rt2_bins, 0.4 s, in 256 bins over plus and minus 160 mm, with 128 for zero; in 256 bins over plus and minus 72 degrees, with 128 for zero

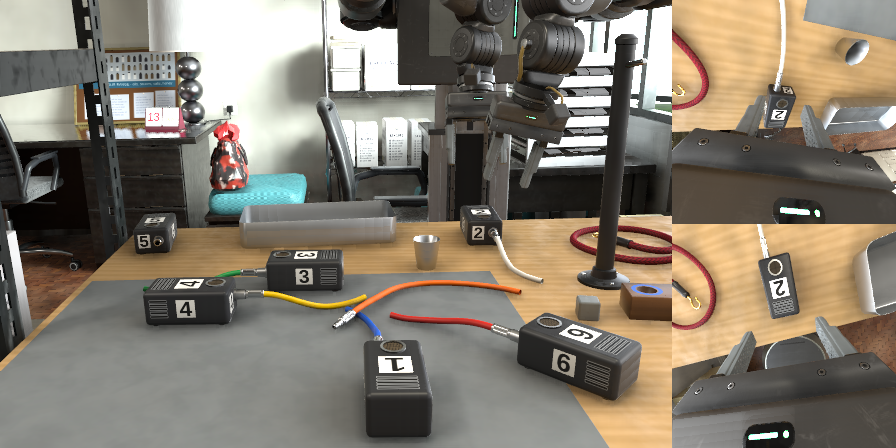R 410 -14 132, 30 3 -95, 9 -100 0, 84. L 567 24 132, -15 -24 -96, 9 -97 23, 51. Base. Camera 1603 -99 348, -95 -15 -28, -15 99 -3

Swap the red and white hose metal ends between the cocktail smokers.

1 128 128 128 128 128 128 61 128 128 128 128 128 128 138 128 128 128
